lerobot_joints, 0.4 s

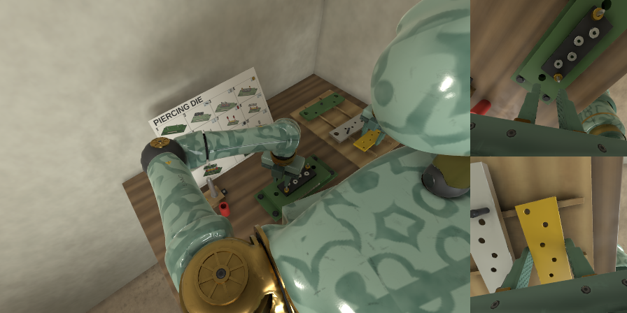R joints 86 62 -116 94 -116 66 -90, 427 -390 33, 0 0 -100, -95 -31 0, 48. L joints 83 16 -102 109 103 -95 77, 351 15 108, 0 0 -100, -74 -67 0, 26. Torso joints 389. Base. Camera -12 215 779, 60 -12 -79, -33 -94 -12
{"right_j1.pos": 85.7, "right_j2.pos": 61.7, "right_j3.pos": -116.2, "right_j4.pos": 94.3, "right_j5.pos": -116.4, "right_j6.pos": 66.3, "right_j7.pos": -89.8, "right_grip.pos": 43, "left_j1.pos": 83.4, "left_j2.pos": 15.8, "left_j3.pos": -102.2, "left_j4.pos": 109.0, "left_j5.pos": 102.8, "left_j6.pos": -94.9, "left_j7.pos": 76.6, "left_grip.pos": 23, "t1.pos": 389.4, "forward.pos": 0.0, "left.pos": 0.0, "turn_left.pos": 0.0}

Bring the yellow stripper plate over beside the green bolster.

{"right_j1.pos": 90.3, "right_j2.pos": 58.6, "right_j3.pos": -116.4, "right_j4.pos": 109.3, "right_j5.pos": -124.2, "right_j6.pos": 74.0, "right_j7.pos": -72.9, "right_grip.pos": 34, "left_j1.pos": 89.1, "left_j2.pos": 28.9, "left_j3.pos": -99.5, "left_j4.pos": 114.7, "left_j5.pos": 109.9, "left_j6.pos": -97.8, "left_j7.pos": 64.4, "left_grip.pos": 29, "t1.pos": 389.9, "forward.pos": 0.0, "left.pos": 0.0, "turn_left.pos": 0.0}
